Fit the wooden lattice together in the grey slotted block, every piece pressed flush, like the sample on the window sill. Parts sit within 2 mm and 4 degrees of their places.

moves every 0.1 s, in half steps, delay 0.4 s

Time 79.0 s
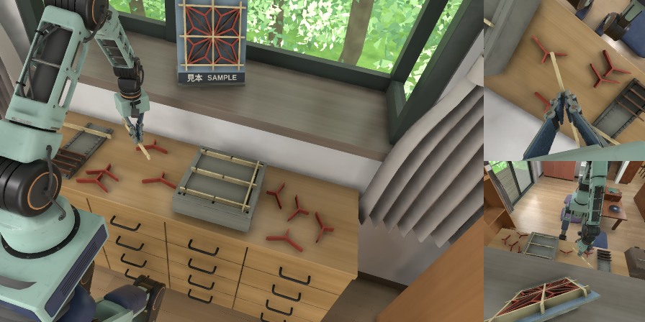C544 R434698476500600501415501447005e430561418

R598490454500532500500
R598490454500530500500
R597488452500530500500
R598488454499532498500
R596490454499532498500
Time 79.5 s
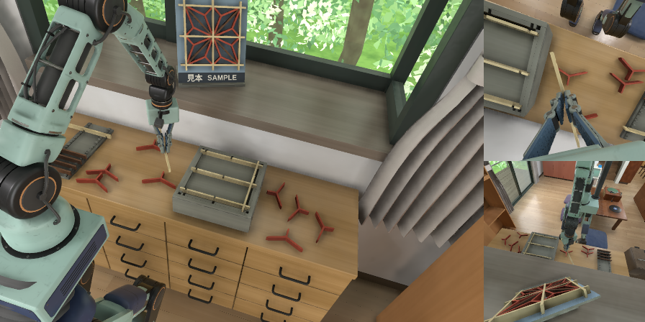C544 R461695464500600500403500475005e441558410

R595490452500532500500
R599490451500532500500
R596492454499530498500
R578514464499526498500
R558536472500518500500
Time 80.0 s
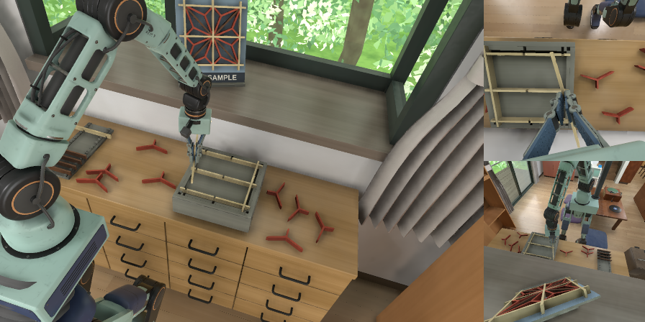C544 R488692451500600500400500505005e451558403

R534542484501510497500
R511532495501504497500
R500518500
hold
R500500500
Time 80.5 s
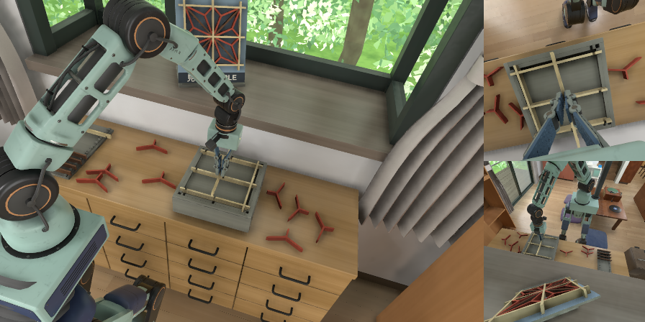C544 R507697442500600500403500526005e461564401

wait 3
R501500502
R499504503
R499506503
R500508500
R500508500
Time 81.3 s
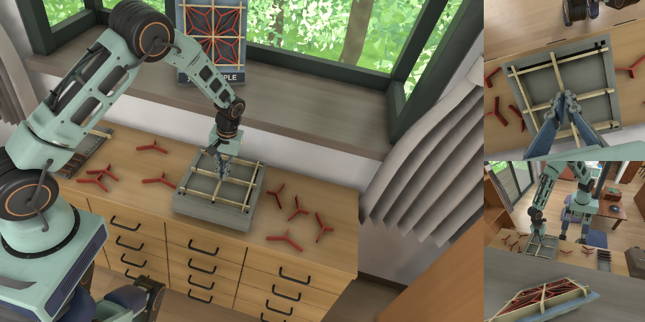C544 R507699442501600500403501526005e461565402

R500510500
R500510500
R500508500
R500508500
R500508500
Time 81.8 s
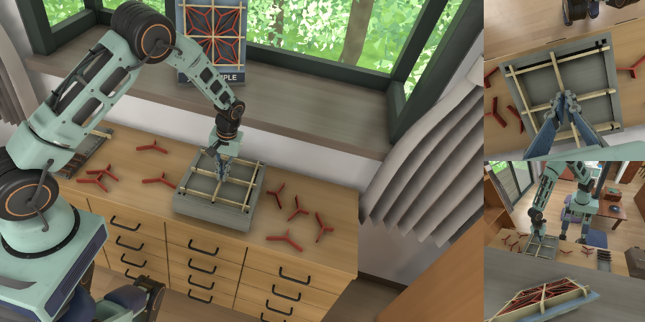C544 R507702443501600500403501526005e462567403

R500510500
R500510500
R500514500
R500508500
R500504500
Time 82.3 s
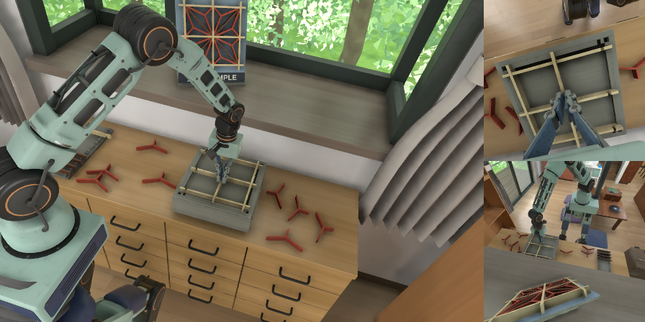C544 R507704443501600500403501526005e463568403

R500504500
hold
hold
R500500500
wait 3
R500500500500500500512
hold
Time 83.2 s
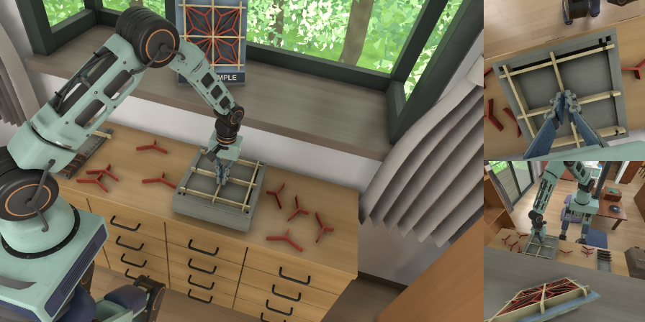C544 R507706443501600500403501526005e463569404

hold
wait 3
R500482500
R494462502500498500500
R471450514500492500500
R445454529500482500500
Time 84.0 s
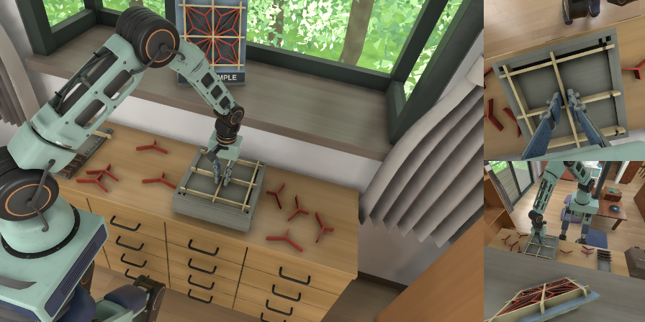C544 R507706443501600500403501526018e463569404

R422472543500474500500
R410494550498470501500
R405506552498468501500
R405506552500468500500
R406504551500470500500
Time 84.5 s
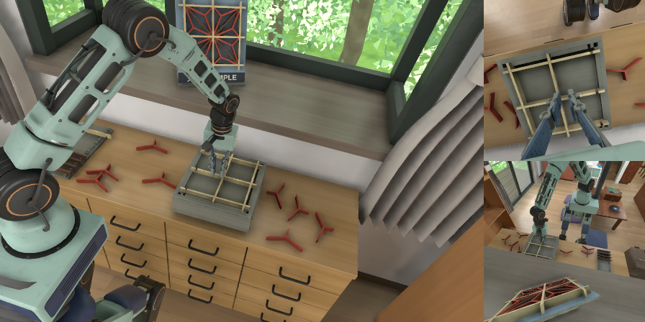C544 R499695447501600501401501517018e455561402

R405506552499470503500
R405506554501468502500
R407506553500468500500
R405506552500468500500
R403506553500468500500
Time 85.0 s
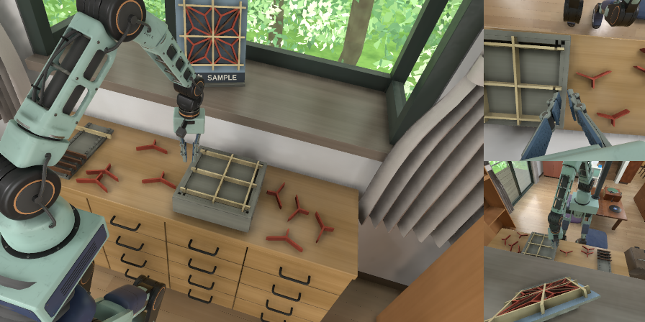C544 R473696461501600500401501487018e444560410

R406506551500468500500
R405506554501470502500
R407504553501470502500
R406504551500468500500
R405506552500468500500
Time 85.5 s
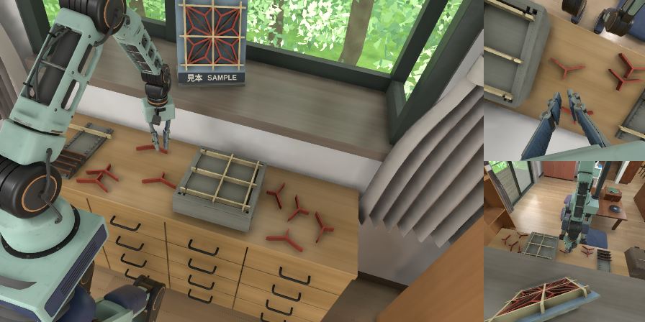C544 R446698475501600500409501458018e433562418

R405506552501470502500
R405504554501470502500
R407506553502470499500
R403506553502468499500
R406506551501468502500
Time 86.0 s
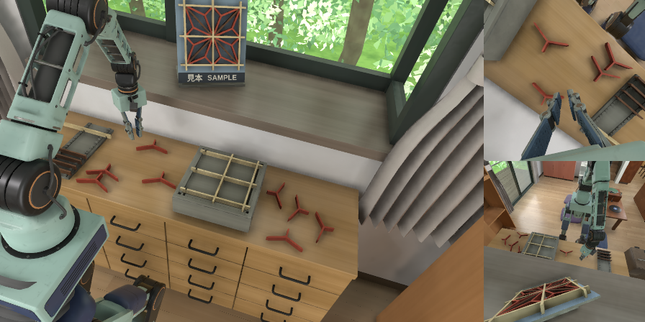C544 R419700489500600500426500433018e423569426

R405504554501468502500
R406506551501468502500
R406512551503470501500
R412524549503472501500
R432546539502478499500
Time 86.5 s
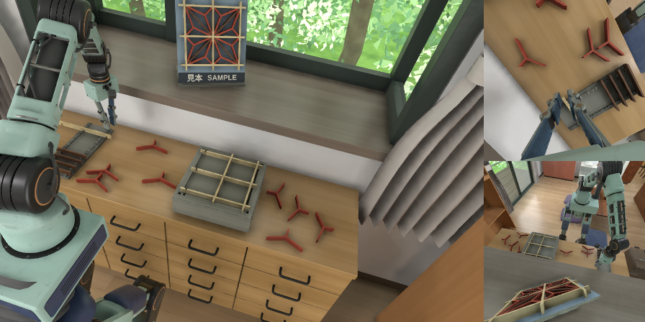C544 R396701501500600500446500416018e413578433

R458562524502486499500
R481556512
R495538504
R501516502501500502500
R500506500501500502500
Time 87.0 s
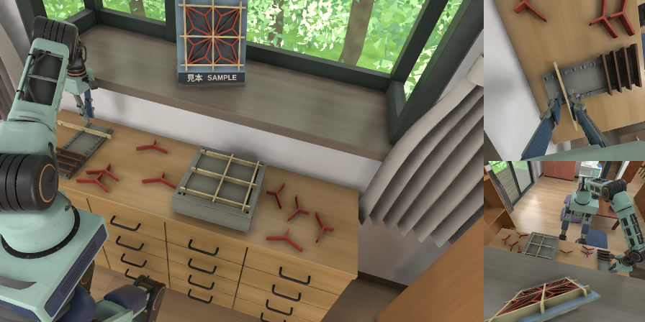C544 R372707514500600500470500405018e400596440

hold
hold
hold
hold
R500512500
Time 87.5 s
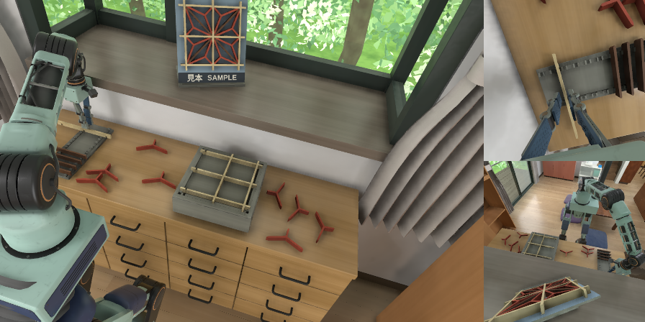C544 R369716515500600500473500404018e398604442

R500522500
R500528500
R501522502
R500518500
R500510500
R500504500
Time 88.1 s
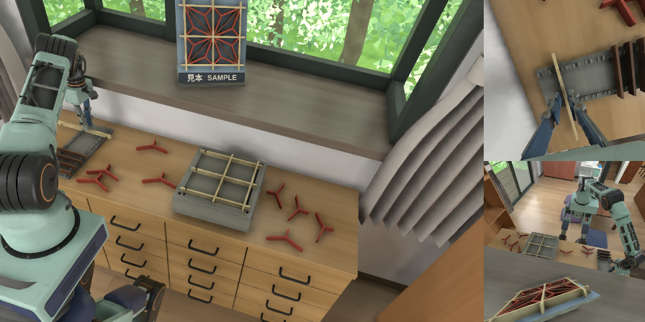C544 R370719515500600500473500404018e398607442

hold
R500500500500500500482
R500500500
hold
hold
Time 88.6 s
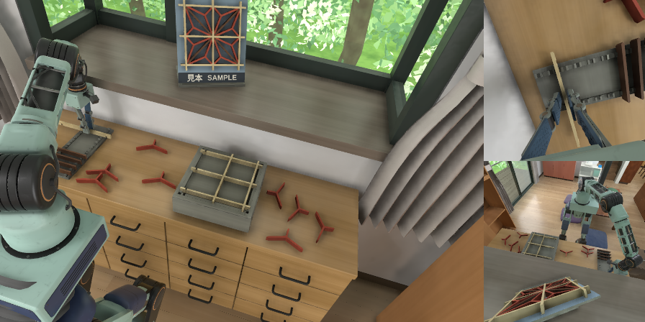C544 R370722515500600501473500404018e397609443

hold
hold
hold
hold
R500480500
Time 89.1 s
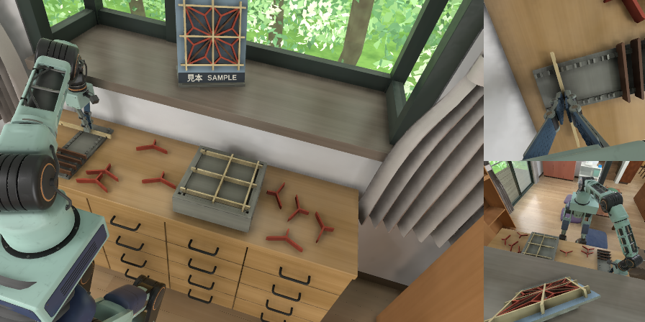C544 R370722515500600501473500404005e397609443

R504456498500502500500
R521436487500508500500
R541432474500516500500
R568448459500526500500
R585474448497532499500
R591484443497536499500
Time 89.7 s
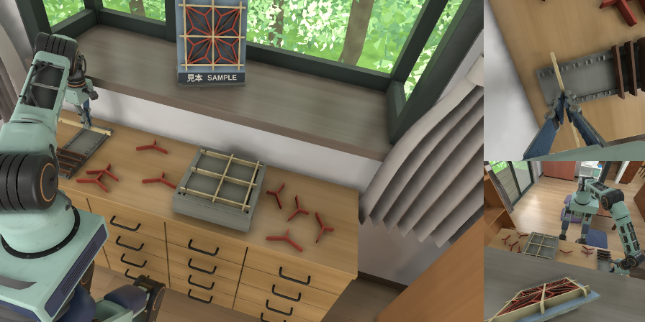C544 R371714514500600501470501405005e399600441

R589484444498536501500
R593484442498538501500
R594486444497536499500
R592484445497536499500
R589484444498536501500
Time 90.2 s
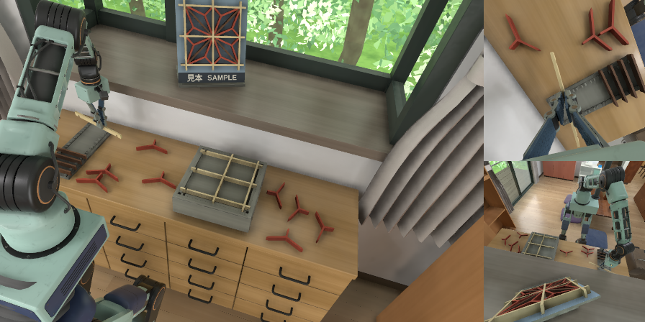C544 R391705503500600502446501416005e409583436

R589484444498536501500
R591484443499536498500
R590486446499536498500
R589486444498536501500
R592484445498538501500
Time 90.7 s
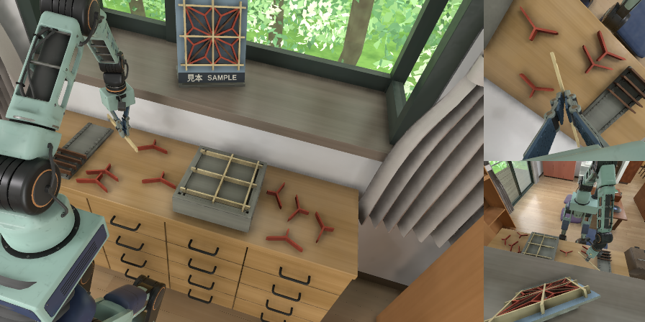C544 R419701486500600501419500442005e423567424

R592484445498538501500
R591484443497536499500
R589486444499536498500
R590484446500536500500
R593484442500536500500
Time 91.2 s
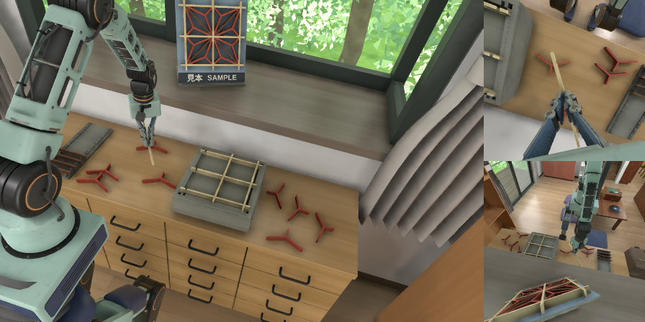C544 R442697473500600501404500471005e431560416

R594484444500536500500
R588488447499536498500
R574510454497530499500
R557532466497522499500
R534540482500514500500
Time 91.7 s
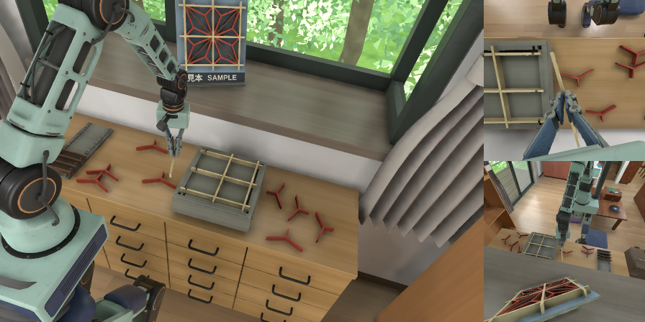C544 R471692456500600501400500508005e442555405

R511532495
R500518500
hold
hold
hold
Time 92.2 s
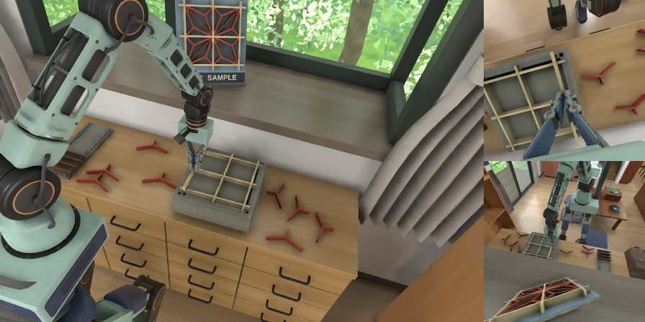C544 R484698449500600500404500526005e449558405

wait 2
R499502503502500499500
R499504503
R498506501
R500508500
R500508500
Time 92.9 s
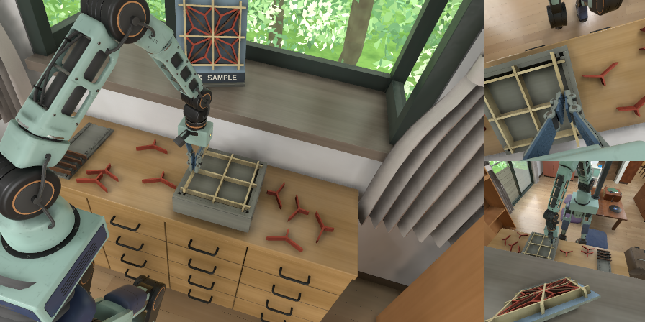C544 R483699449501600501403500526005e449559406

R501508502
R501508502
R500510500
R500510500
R500508500
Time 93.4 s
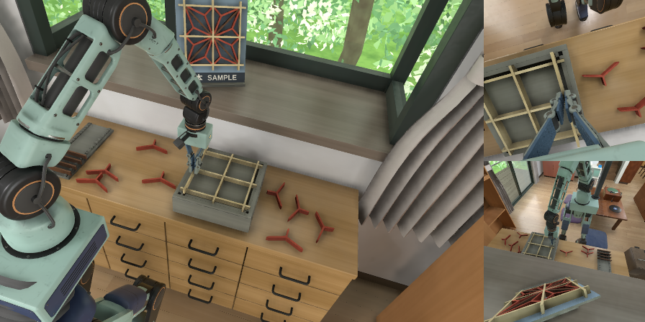C544 R483701449501600501403500526005e450561407

R500508500
R500510500
R500514500
R500510500
R501508502
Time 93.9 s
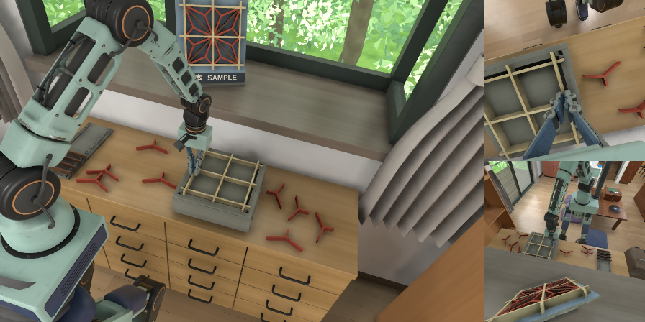C544 R483703449501600501403500526005e451562408

R501508502
hold
hold
R500500500500500500500
hold
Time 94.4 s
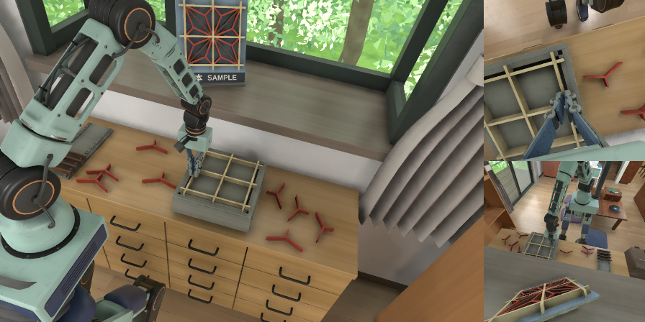C544 R483705449500600500403500526005e451563409

hold
hold
R500500500500500500512
hold
hold
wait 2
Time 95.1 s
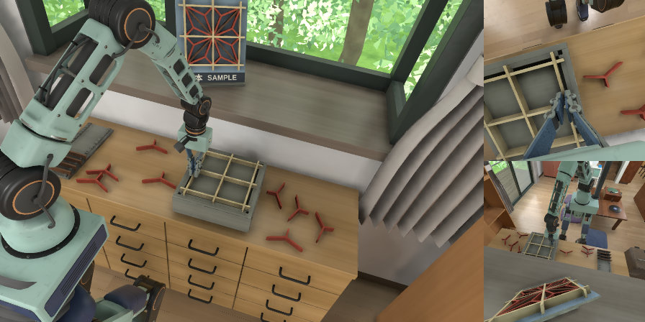C544 R483705449500600500403500526005e451563409

hold
R500482500502500499500
R496462500502502499500
R470452501502510499500
R440458505500520500500
R417476508500530500500
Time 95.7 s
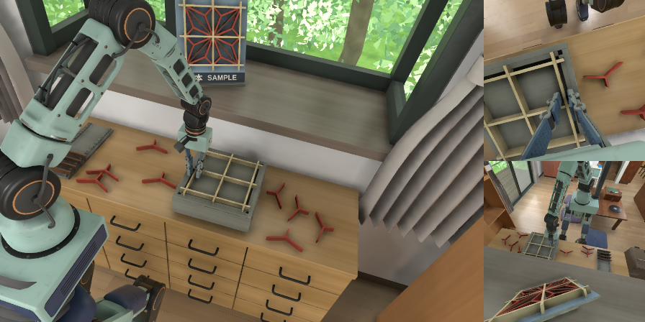C544 R483705449500600500403500526018e451563409

R405498511498536501500
R401510510498536501500
R399512511500536500500
R400510509501536502500
R398510509499536503500
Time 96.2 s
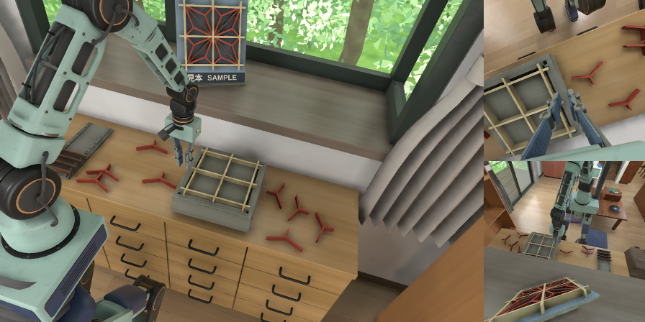C544 R469695450501600502410500543018e437554407

R399510511498536501500
R399510511500538500500
R400510509501536502500
R398510509501536502500
R401510510500538500500
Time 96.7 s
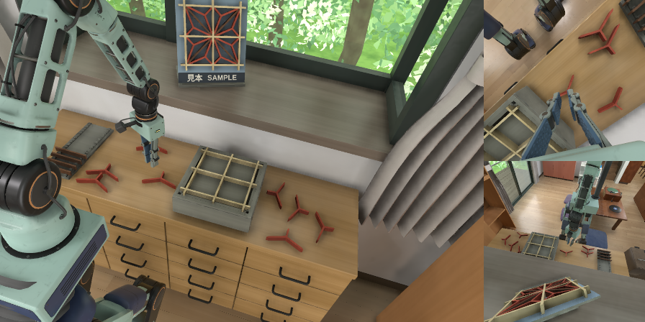C544 R441698453501600501430500571018e419553411

R401510510500538500500
R401510510501536502500
R396510510501536502500
R398510509499536503500
R398510509499538503500
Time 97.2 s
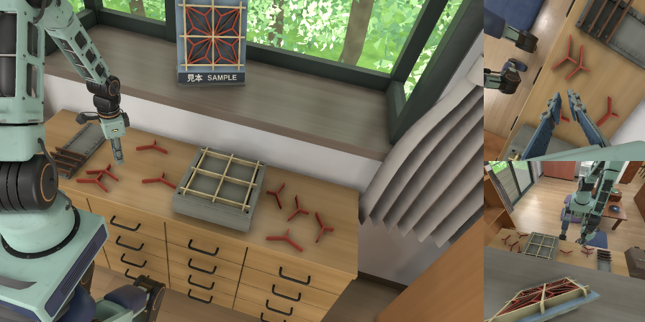C544 R413701455501600501459500591018e399554413

R401510510500538500500
R396510510500536500500
R401510510500536500500
R403514512501536502500
R419532507501530502500
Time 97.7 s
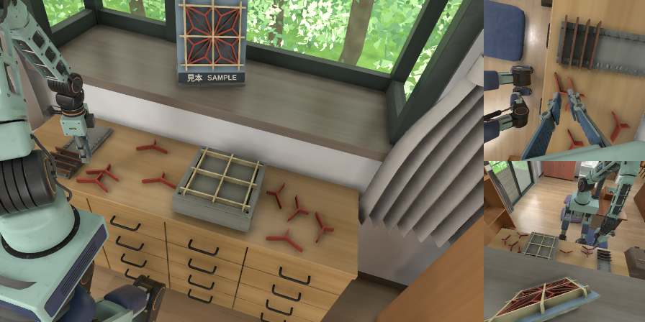C544 R385704457500600501493499600018e379559411

R441548505500522500500
R467548505
R490534502501502502500
R500516500
hold
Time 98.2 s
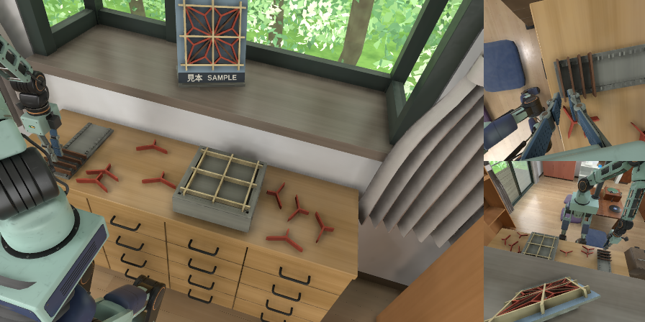C544 R361710459500600500524500597018e362569409

R500500500
hold
hold
hold
R502516499
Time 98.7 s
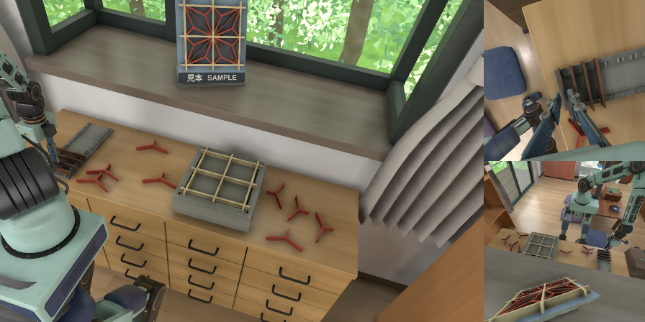C544 R358716460500600501527500596018e361572411

R502530499503500501500
R500530500
R500518500
R500510500
hold
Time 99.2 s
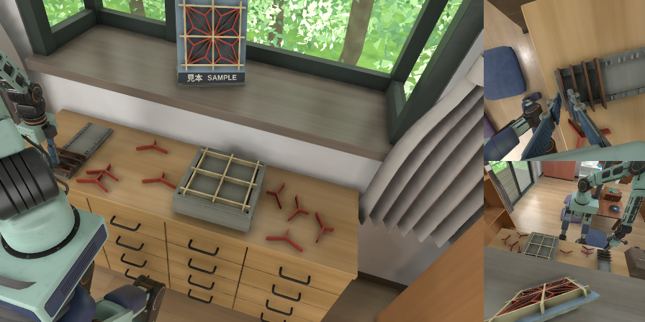C544 R358719460499600501527499596018e361574413

hold
R500500500500500500482
hold
hold
hold
hold
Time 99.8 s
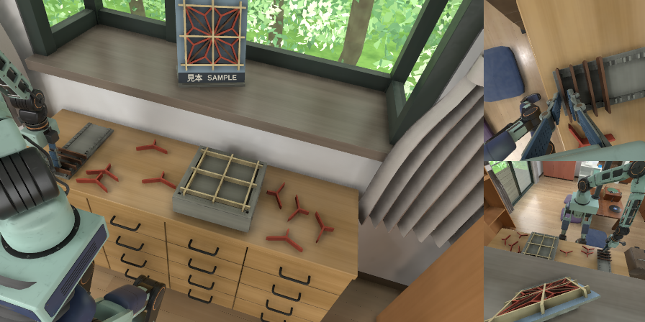C544 R358722460499600502527499596018e361575414

hold
hold
hold
R500478500
R504454498
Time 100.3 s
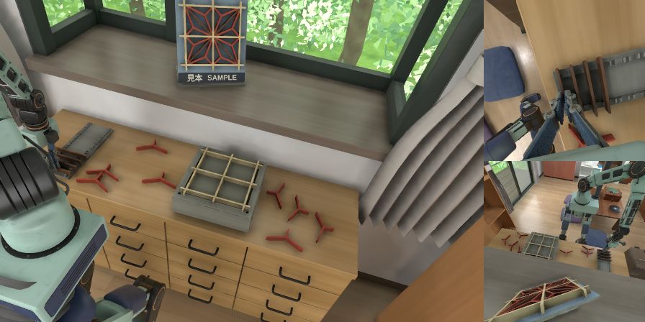C544 R358722460499600502527499596005e361575414

R516430498500498500500
R533422497500496500500
R564438498499492498500
R592462497499488498500
R604480496497486499500
R607488497499484498500
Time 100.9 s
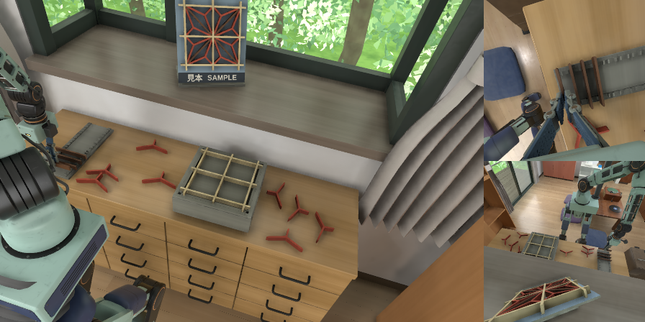C544 R361710459499600502526498597005e365565408

R609490497499484498500
R611490496499484498500
R609490497499486498500
R609490497501486497500
R607490497502486499500
